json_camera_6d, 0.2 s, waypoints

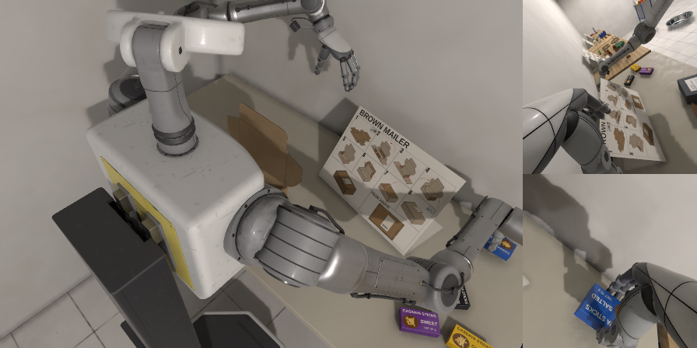R 716 206 1129, 2 68 73, 68 -55 49, 56, tips 14 20 134, 24 97 138, 7 88 136, -11 89 131. L 219 -294 1136, 1 68 73, -75 -48 46, 104, tips 9 10 133, 25 -112 135, 6 -113 136, -12 -113 132. Base. Camera 1890, -1 -68 -73
{"right": {"position": [0.716, 0.206, 1.129], "rotation": [-0.735, -0.484, 0.475, 0.678, -0.548, 0.491], "gripper": 0.056, "thumb": [0.014, 0.020, 0.134], "index": [0.024, 0.097, 0.138], "middle": [0.007, 0.088, 0.136], "ring": [-0.011, 0.089, 0.131]}, "left": {"position": [0.219, -0.294, 1.136], "rotation": [-0.664, 0.554, -0.503, -0.748, -0.478, 0.461], "gripper": 0.104, "thumb": [0.009, 0.010, 0.133], "index": [0.025, -0.112, 0.135], "middle": [0.006, -0.113, 0.136], "ring": [-0.012, -0.113, 0.132]}, "base": [0.000, 0.000, 0.000]}

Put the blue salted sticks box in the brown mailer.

{"right": {"position": [0.715, 0.197, 1.119], "rotation": [-0.736, -0.486, 0.472, 0.677, -0.546, 0.493], "gripper": 0.041, "thumb": [0.014, 0.035, 0.132], "index": [0.024, 0.096, 0.138], "middle": [0.007, 0.073, 0.133], "ring": [-0.011, 0.087, 0.131]}, "left": {"position": [0.219, -0.294, 1.135], "rotation": [-0.664, 0.554, -0.503, -0.748, -0.477, 0.461], "gripper": 0.104, "thumb": [0.008, 0.009, 0.133], "index": [0.025, -0.112, 0.136], "middle": [0.006, -0.113, 0.136], "ring": [-0.011, -0.113, 0.131]}, "base": [0.000, 0.000, 0.000]}
